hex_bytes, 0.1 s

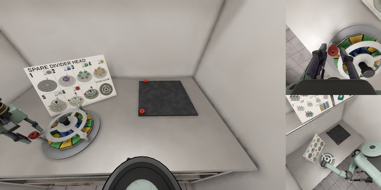R -486 408 189, -1 100 1, 47 0 88, 39. Base. Camera 510, 0 68 73, 100 0 0

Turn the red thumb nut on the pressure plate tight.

800800800800800800A72800800800
